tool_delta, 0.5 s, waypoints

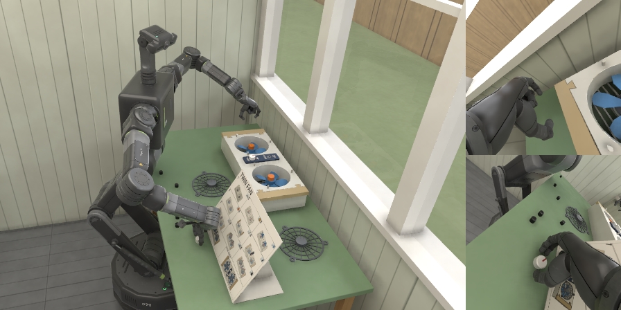R -60 1187 1210, 0 100 0, -29 0 96, 42, tips 15 18 124, 24 75 125, 7 76 125, -10 40 66, -21 39 60. L 159 1043 2000, 0 100 0, -91 0 -42, 39, tips 15 -10 115, 15 -84 117, 7 -43 74, -10 -40 66, -22 -39 59. Base. Camera 2006, 4 54 84, 100 -6 0

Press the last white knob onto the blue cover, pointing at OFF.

R499501500500500500492t500505500i500496500m500496500r500500500l500500500 L500500500500500500501t500500500m500500500r500500500l500500500
